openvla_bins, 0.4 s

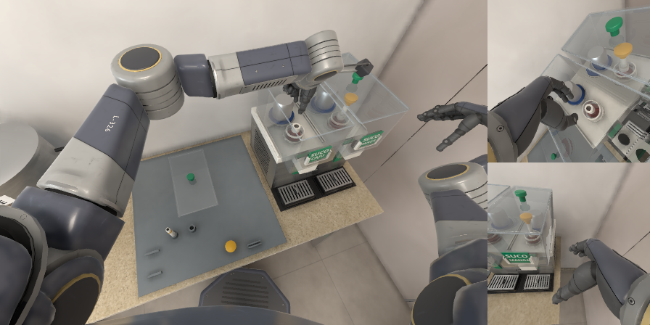R 545 -91 609, -50 46 74, 2 -84 54, 96, tips 15 -12 123, 21 106 124, 4 106 125, -13 107 122, -28 104 102. L 165 -171 616, 3 55 83, -4 83 -55, 32, tips 15 -24 124, 24 -71 125, 6 -71 125, -10 -40 66, -21 -39 59. Base. Head 6 57. Camera 822, 0 -54 -84

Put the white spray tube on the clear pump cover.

128 128 128 128 128 128 255 128 128 128 128 128 128 128 128 128 128 128 128 128 128 128 80 138 80 126 158 176 90 128 128 128 128 128 128 128 128 128 129 128 128 128 128 128 128 128 128 128 128
